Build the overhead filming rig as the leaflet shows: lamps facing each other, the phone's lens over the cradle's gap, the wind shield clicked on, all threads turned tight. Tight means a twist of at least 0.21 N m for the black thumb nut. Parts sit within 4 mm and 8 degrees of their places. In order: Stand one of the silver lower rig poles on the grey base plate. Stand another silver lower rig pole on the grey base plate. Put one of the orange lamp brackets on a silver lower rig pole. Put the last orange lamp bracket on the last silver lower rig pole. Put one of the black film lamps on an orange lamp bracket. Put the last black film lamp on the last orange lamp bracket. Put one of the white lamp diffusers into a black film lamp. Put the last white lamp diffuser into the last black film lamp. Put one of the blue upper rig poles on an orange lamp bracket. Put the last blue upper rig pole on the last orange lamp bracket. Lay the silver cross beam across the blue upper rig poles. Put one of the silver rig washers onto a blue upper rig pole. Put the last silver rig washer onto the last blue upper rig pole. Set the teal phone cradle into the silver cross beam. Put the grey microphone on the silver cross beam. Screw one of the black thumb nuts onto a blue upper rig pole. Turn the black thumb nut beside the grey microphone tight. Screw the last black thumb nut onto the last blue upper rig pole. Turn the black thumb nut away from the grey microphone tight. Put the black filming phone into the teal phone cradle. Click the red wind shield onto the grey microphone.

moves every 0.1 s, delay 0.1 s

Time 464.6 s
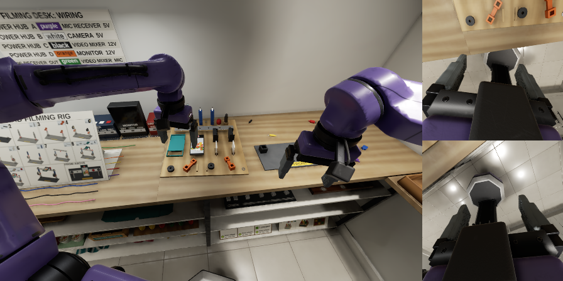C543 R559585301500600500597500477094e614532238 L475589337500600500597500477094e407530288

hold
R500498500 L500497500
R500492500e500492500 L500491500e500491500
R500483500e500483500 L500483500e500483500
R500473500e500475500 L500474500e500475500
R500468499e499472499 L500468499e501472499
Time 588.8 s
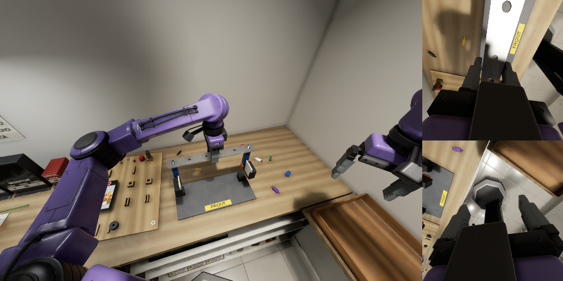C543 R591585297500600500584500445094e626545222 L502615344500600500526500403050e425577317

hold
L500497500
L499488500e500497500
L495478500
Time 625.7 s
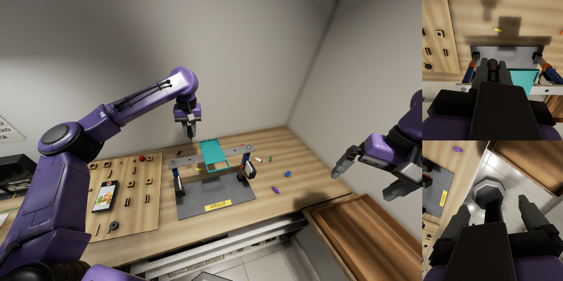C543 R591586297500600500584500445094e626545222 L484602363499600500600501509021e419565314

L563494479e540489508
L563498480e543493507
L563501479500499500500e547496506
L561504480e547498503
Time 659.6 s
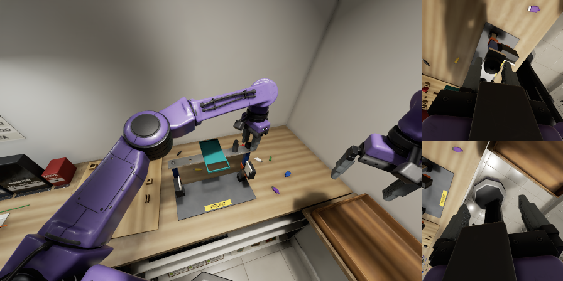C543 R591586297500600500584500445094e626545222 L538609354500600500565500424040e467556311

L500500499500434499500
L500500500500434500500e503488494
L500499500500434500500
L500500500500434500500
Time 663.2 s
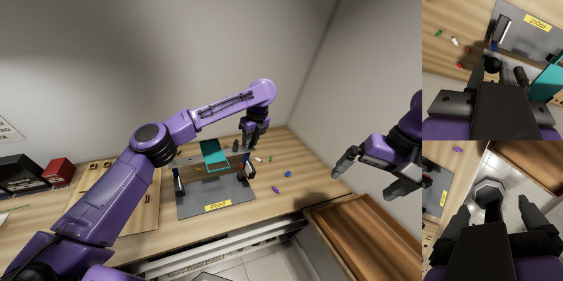C543 R591585297500600500584500445094e626545222 L538609354500600500403500476030e466569314

L500500499500566500500
L500500499500566500500e504513500
L500500499500566500500
L500500500500566500500e506515499
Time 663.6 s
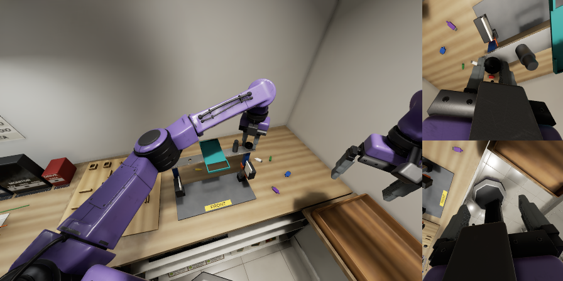C543 R591586297500600500583500445094e626545222 L538609354500600500416500554030e467574314

L500500500500566500500
L500500500500554500500
L500500500500533500500
hold
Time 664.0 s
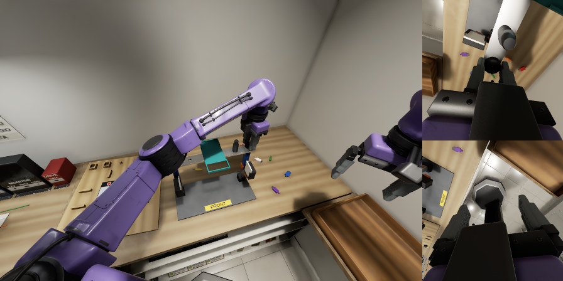C543 R591586297500600500584500445094e626545222 L538609354500600500466500594030e469577314

hold
hold
hold
L500500500500500500510
hold
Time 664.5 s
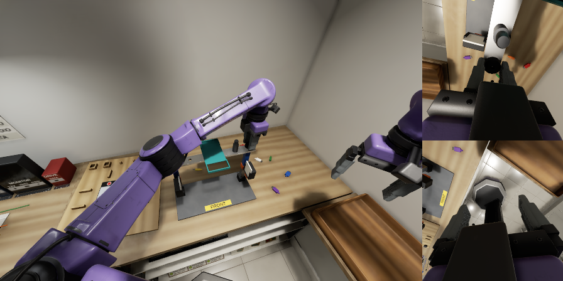C543 R591586297500600500584500445094e626545222 L538609354500600500469500595041e469577314

hold
hold
L499500499500488500500e500500501
L499500499500466500500
L499500500500447500500e497491502
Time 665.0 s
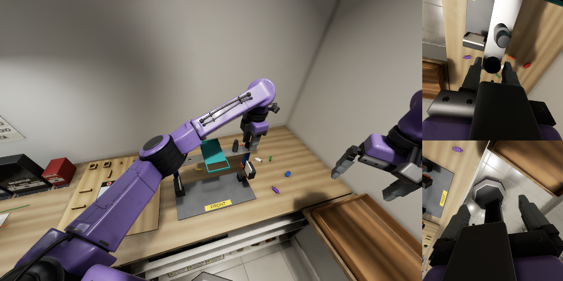C543 R591586297500600500584500445094e626545222 L538609354500600500462500593040e468577314

L500499501501437500500
L500500500500435500500e497488501
L500499500500434500500
L500500499500434500500e497489500
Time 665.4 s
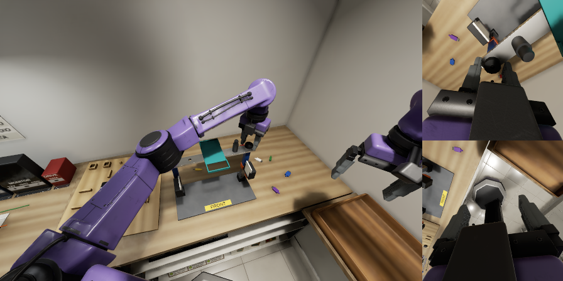C543 R591585297500600500584500445094e626545222 L538609354500600500409500542040e467572314

L499500500500434500500
L499500500500434500500e498489500
L499499500500434500500
L500499500500434500500e498488498
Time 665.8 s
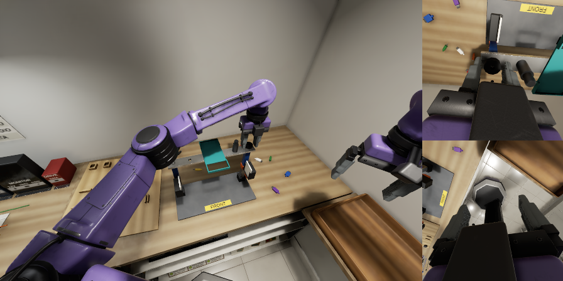C543 R591586297500600500584500445094e626545222 L538609354500600500407500464040e466568314

L500499500500434500500
L500500500500434500500e501489498
L500500500500434500500
L500500500500434500500
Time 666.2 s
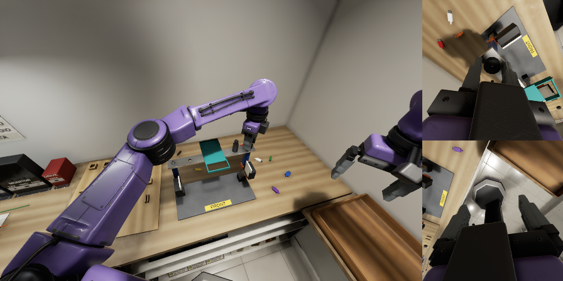C543 R591586297500600500583500445094e626545222 L538609354500600500461500408040e466563313

L500499500500434500500e500487496
L500499500500434500500
L500499500500434500500
L500500500500434500500e500488495
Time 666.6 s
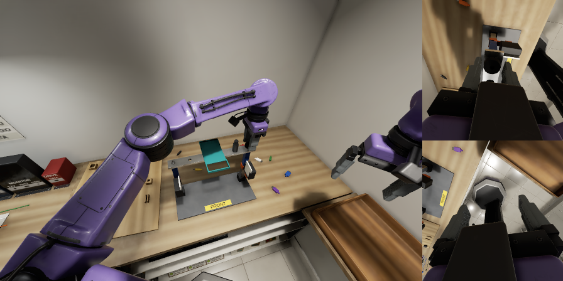C543 R591585297500600500584500445094e626545222 L538609354500600500540500408040e466558312

L499500500500434499500
L500500499500434499500
L499500500500434500500e502489495
L500499500500434500500
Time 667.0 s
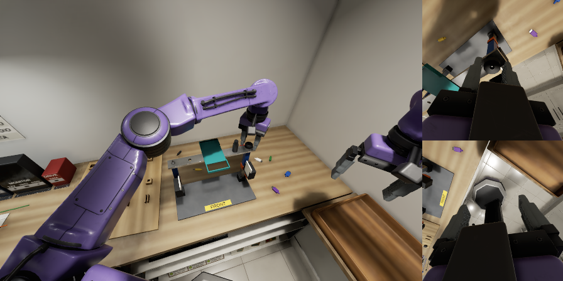C543 R591586297500600500584500445094e626545222 L538609354500600500594500466040e467554310

L500499500500434500500
L500499500500434500500e504488493
L500499500500434500500
L500500500500446500500
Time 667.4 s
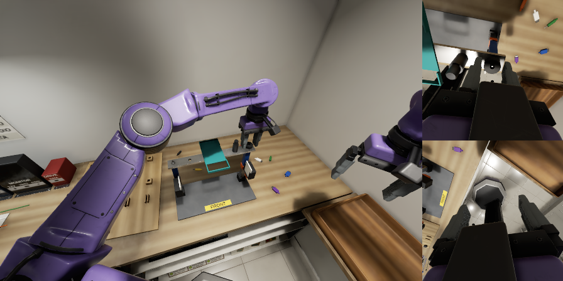C543 R591586297500600500583500445094e626545222 L538609354500600500590500544040e469550308

L499500500500468500500
hold
hold
hold
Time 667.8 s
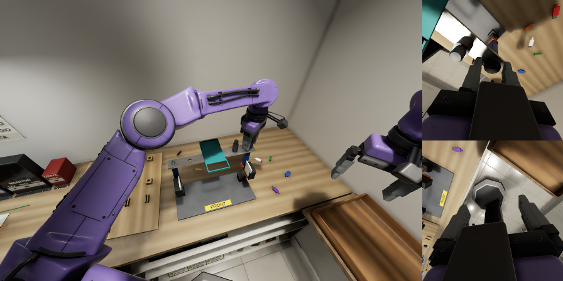C543 R591586297500600500584500445094e626545222 L538609354500600500567500574040e469548307

L500500500500500500460
hold
hold
hold
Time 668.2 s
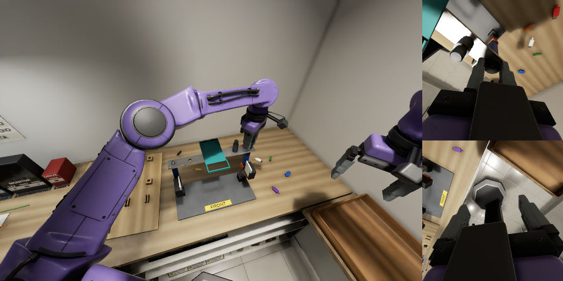C543 R591586297500600500584500445094e626545222 L538609354500600500567500574030e469548307

L500500500500504500500
L500500500500521500500e496505503
L500500500500542500500
L500500500500556500500
L500500500500561500500e494513508
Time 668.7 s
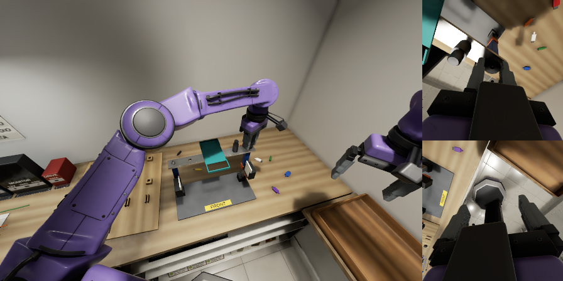C543 R591586297500600500584500445094e626545222 L538609354500600500586500551030e469550308

L500500500500562500500
L500500500500563500500
L500500500499563500500
L500500500499563500500e496513505
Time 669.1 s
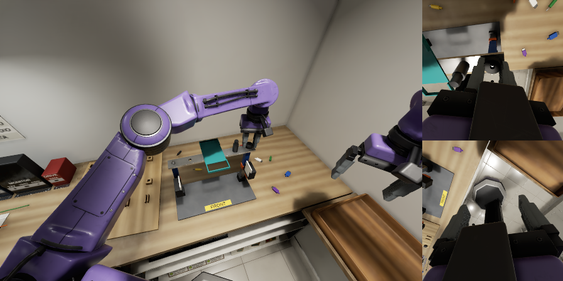C543 R591585297500600500584500445094e626545222 L538609354500600500597501477030e467554310

L500500500499563500500
L500500500500563500500e496515506
L500500499500563500500
L500500499500562500500
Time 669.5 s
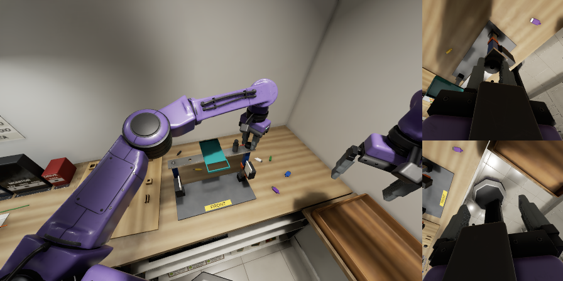C543 R591586297500600500584500445094e626545222 L538609354500600500554500416030e466559312

L500500500499562500500e500513503
L500500500499563500500
L500500500500563500500e499514503
L500500499500563500500
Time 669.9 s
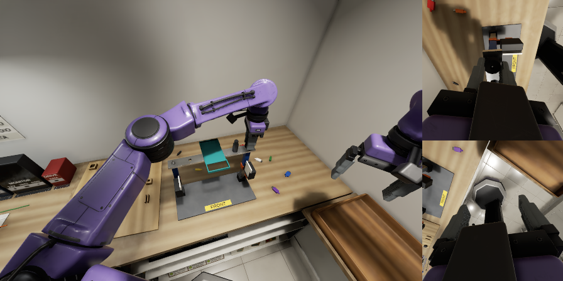C543 R591586297500600500584500445094e626545222 L538609354500600500481500402030e466563313

L500500499500562500500e499513502
L500500499500563500500
L500500500499563500500e502515501
L500500500499563500500
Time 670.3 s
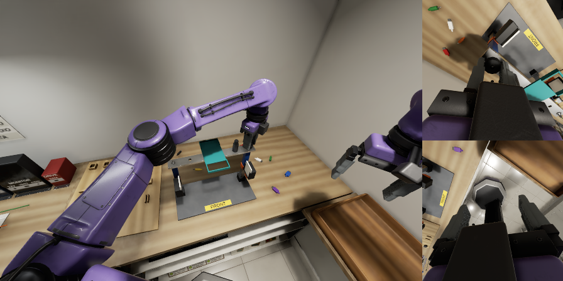C543 R591585297500600500584500445094e626545222 L538609354500600500418500442030e466567314

L500500499500563500500e505515502
L500500499500563500500
L500500499500563500500
L500500500500559501500e505510499
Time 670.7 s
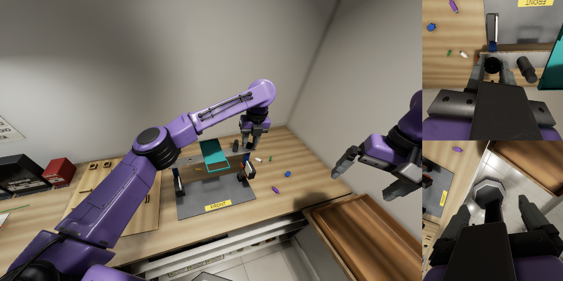C543 R591586297500600500584500445094e626545222 L538609354500600500401500515030e467572314

L500500500500542500500
hold
hold
L500500499500502500500
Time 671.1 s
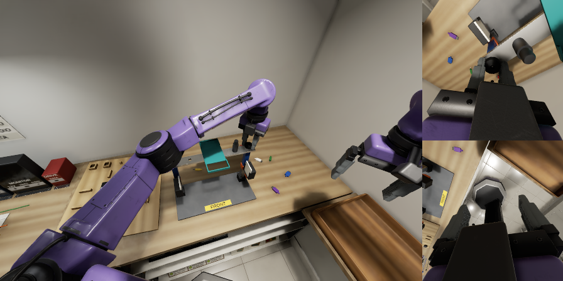C543 R591586297500600500584500445094e626545222 L538609354500600500418500557029e467574314

hold
L500500500500502500500
L500500500500508500500
L500500500500515500500
L500500500500514500500
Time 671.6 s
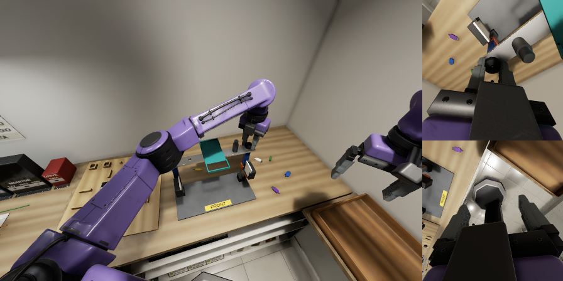C543 R591586297500600500584500445094e626545222 L538609354500600500421500561029e467574314

hold
hold
hold
L500500499500501500517
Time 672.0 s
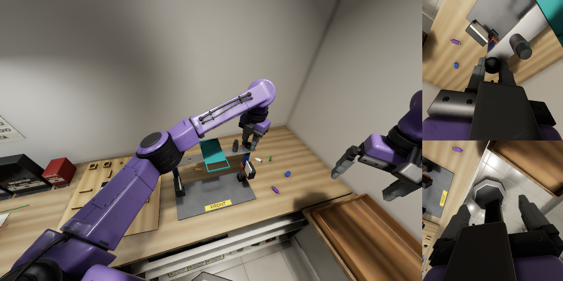C543 R591586297500600500584500445094e626545222 L538609354500600500426500568029e468575314

hold
hold
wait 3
L500498500
L499487500
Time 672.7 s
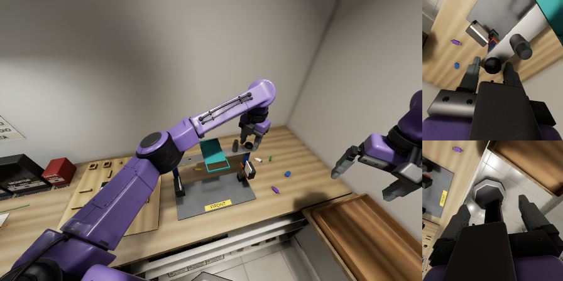C543 R591586297500600500584500445094e626545222 L538609354500600500427500568046e467575314

L497473499e501487498
L487463495500496500500e489482502
L475461491500491500500e473481506
L465471488500485500500
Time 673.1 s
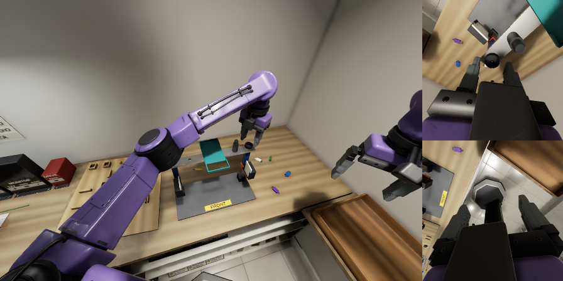C543 R591586297500600500584500445094e626545222 L536600353500600500425500567046e464569315

L458485486500480500500
L453495484499477500500
L450500482499477500500
L449502481499477501500e441495500
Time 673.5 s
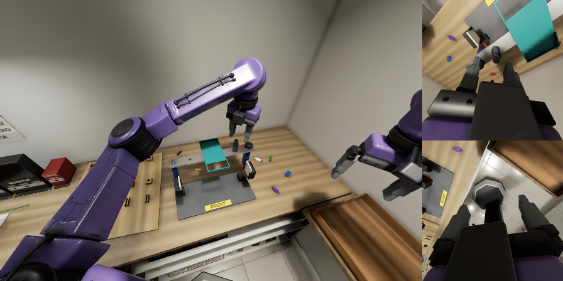C543 R591585297500600500584500445094e626545222 L522594348501600501412500547046e445565318

L449504480499477501500
L449506481498477501500
L449508481498476500500
L449509481499476500500
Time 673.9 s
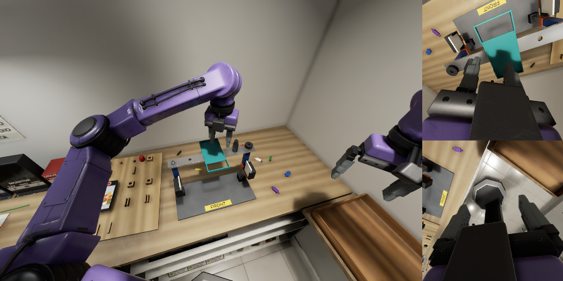C543 R591586297500600500584500445094e626545222 L504596342500600501402500522046e425564316

L449510481499476501500e448501482
L449510481499477501500e450502479
L449509481499477501500e451504476
L449509481499477500500
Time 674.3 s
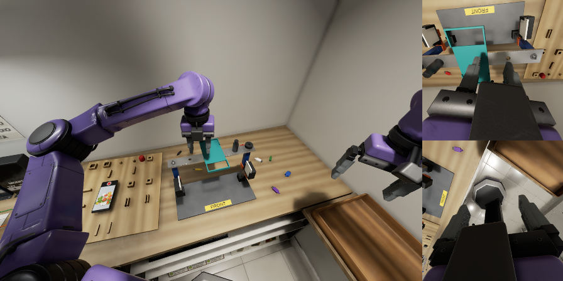C543 R591585297500600500584500445094e626545222 L487599335500600501400501493046e407564309

L448510481499476500500
L449510481499476500500
L450510482499477501500
L453512482499478501500
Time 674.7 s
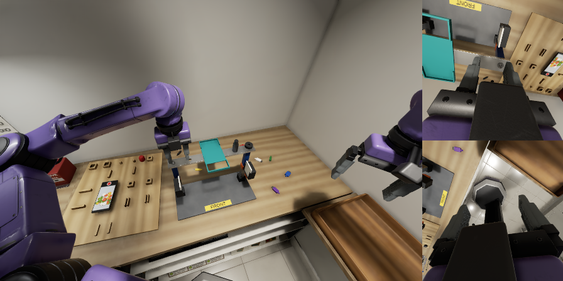C543 R591586297500600500584500445094e626545222 L469602329501600501406501465046e391566297

L454514483499479501500
L453519482499481500500
L450524481499482500500
L453525482499480500500
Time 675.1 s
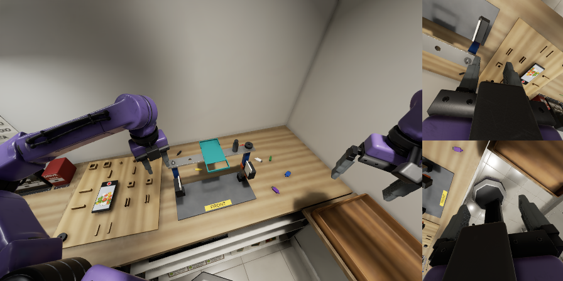C543 R591586297500600500584500445094e626545222 L452607323501600501417501444046e378571281

L456524483499478501500
L457524484499477501500
L454526483500477501500
L451528482500476501500e487515439
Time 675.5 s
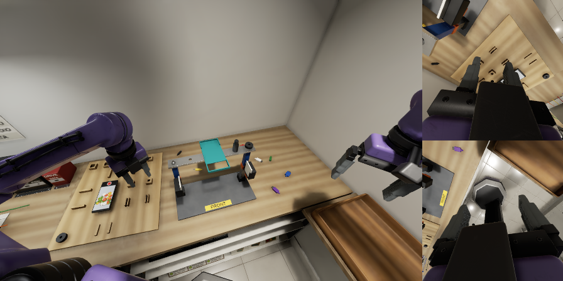C543 R591586297500600500583500445094e626545222 L437616317501600500435500424046e371578263

L449529481500476501500
L448529481500477501500
L449528481500477500500
L450528481500477500500
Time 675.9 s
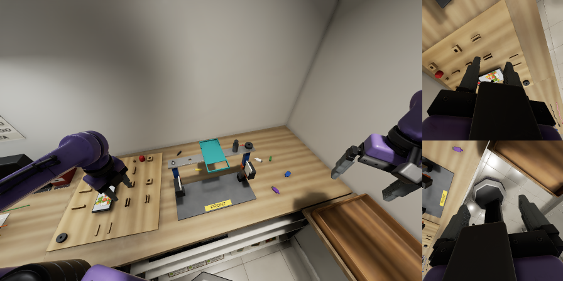C543 R591586297500600500584500445094e627545222 L419626311500600500459501409046e370583241

L450528481499477500500
L450528481499477501500
L450528481500477501500
L449528481500477501500
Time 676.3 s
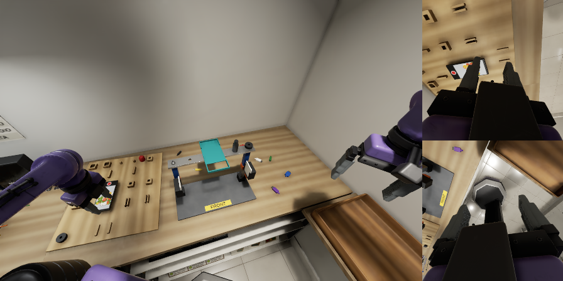C543 R591586297500600500583500445094e626545222 L401636305501600500486500401046e373587224

L449528481500477501500
L450528481500477500500
L450528482500477500500
L450528482500477500500e512512482
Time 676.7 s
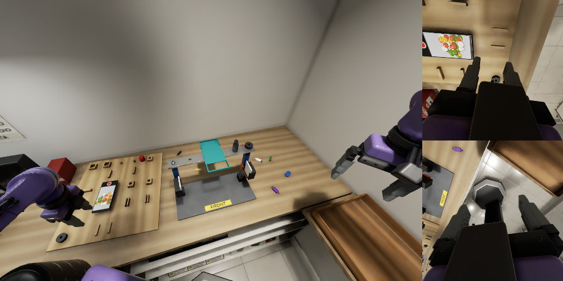C543 R591586297500600500584500445094e626545222 L383646298501600500515500401046e378590213

L450528482500477501500e510511486
L450528481500477501500e506501490
L452526482500478501500e501491495
L466518487500485501500e499489498
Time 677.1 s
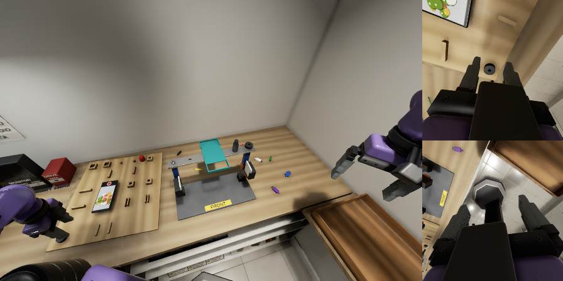C543 R591586297500600500584500445094e626545222 L366656291501600500542500409046e381591209

hold
hold
L500500501
hold
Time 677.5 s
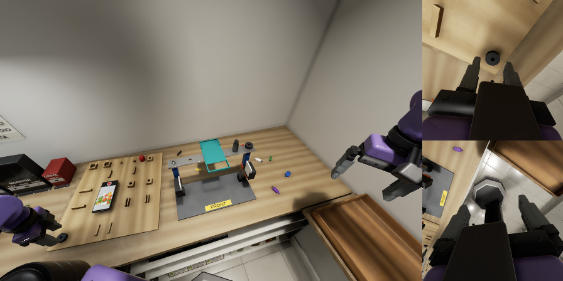C543 R591586297500600500583500445094e627545222 L359660289500600500550500414046e380589209

L500501501
L500508500e497495504
L500517500e496492504
L500523500
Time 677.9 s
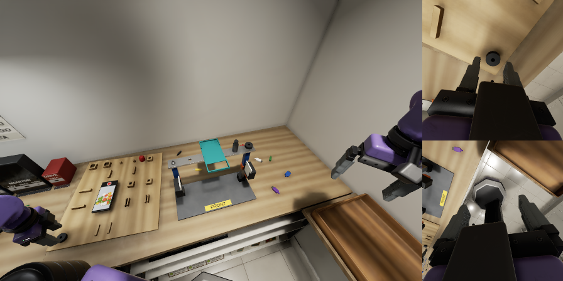C543 R591586297500600500583500445094e626545222 L359661289500600500550500414046e380588210

L500523500
L500515500
hold
hold
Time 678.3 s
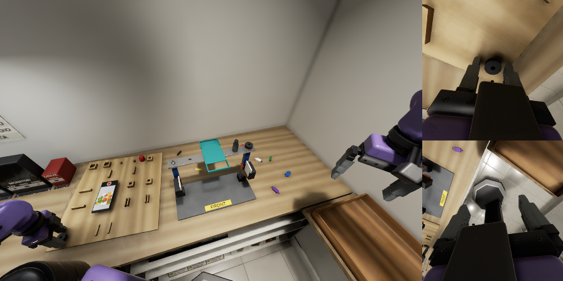C543 R591586297500600500584500445094e627545222 L359668289500600500550500414046e379589211

hold
L501500500500499500460
L500500500500499500460
L500500500500500500469
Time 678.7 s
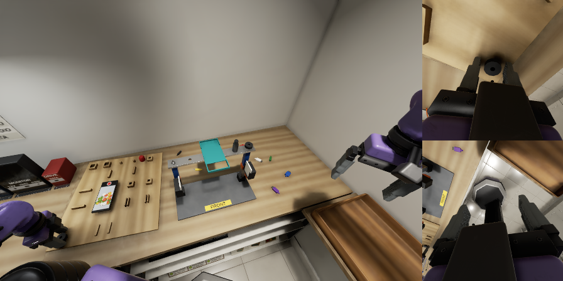C543 R591586297500600500584500445094e626545222 L359668289500600500551500414031e379589211

hold
L500500500
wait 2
L505489502500498500500
L511478505500496500500
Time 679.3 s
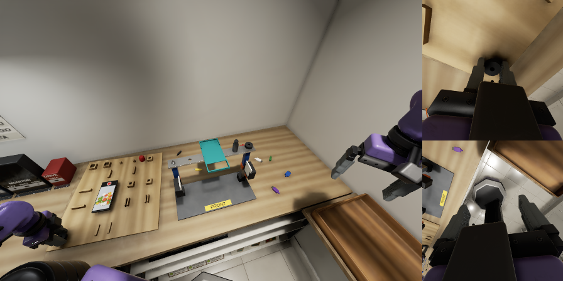C543 R591586297500600500584500445094e626545222 L360668289500600500551500414031e379588211

L525470512500491500500
L537469517500486500500e495486506
L547469522500483499500
L550469523500481499500
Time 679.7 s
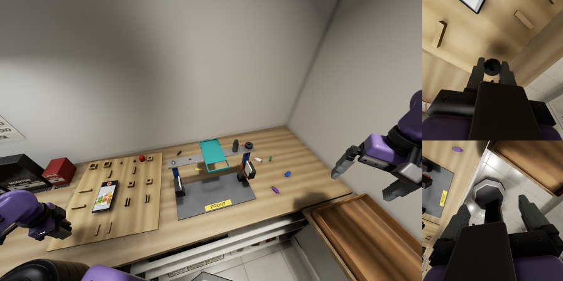C543 R591586297500600500584500445094e626545222 L370657295499600501563501422031e377583213

L551469524499481499500
L551469524500481499500
L551469524500481500500
L551469524500481500500
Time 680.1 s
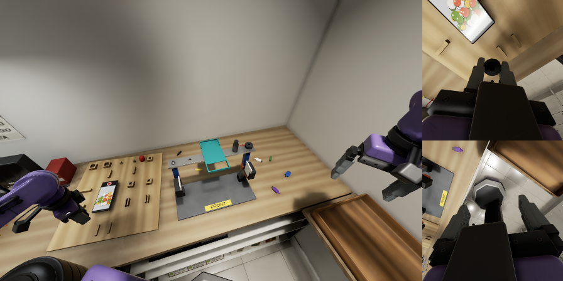C543 R591586297500600500584500445094e627545222 L388646303500600500579501439031e373577221

L551469524500481500500
L551469524500481499500
L552469524500481499500
L551469524500481499500
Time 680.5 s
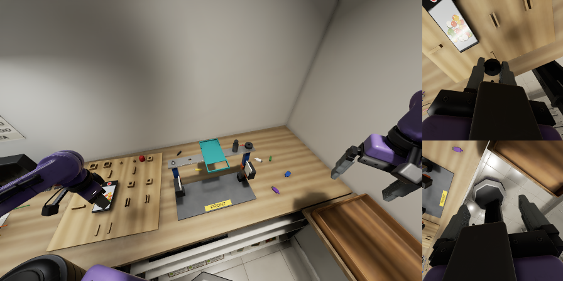C543 R591586297500600500584500445094e626545222 L406635311499600500591501459031e370574236

L551469524500481499500
L551469524500481499500
L551469524500481500500
L551469525500481500500
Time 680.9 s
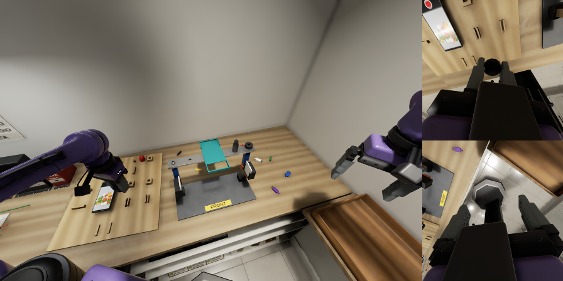C543 R591586297500600500584500445094e626545222 L424624320500600500598500481031e370574256

L552469525500481500500
L551469524500480499500
L549470523501480500500
L547471522501480500500
